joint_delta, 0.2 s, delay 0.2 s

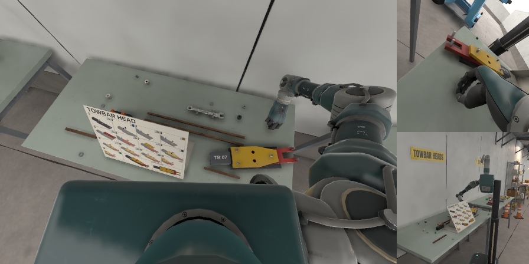R joints 66 44 -112 47 -66 87 12, 437 -391 28, -2 0 -100, -97 24 2, 14, tips 15 33 124, 24 63 126, 5 62 125, -10 40 63, -21 39 57. Torso joints 886. Base. Head 1 69. Camera 110 -4 731, 36 1 -93, 2 -100 0

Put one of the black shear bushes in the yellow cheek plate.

R512514500525496504512486t503525490i498485495m500489495r500500495l500500496 B500500500 E499500
